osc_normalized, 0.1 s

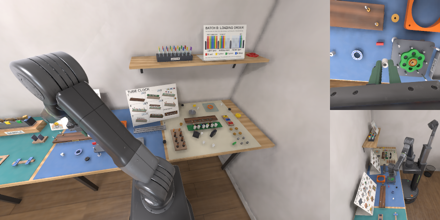R 406 409 147, 0 0 -100, 16 -99 0, 13. Base. Head -9 41. Camera -86 -10 723, 74 -11 -66, -15 -99 0

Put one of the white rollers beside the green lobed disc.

[-0.004, -0.079, -0.044, 0.000, 0.000, 0.000, 0.99, 0.000, 0.000, 0.000, 0.000, 0.000]
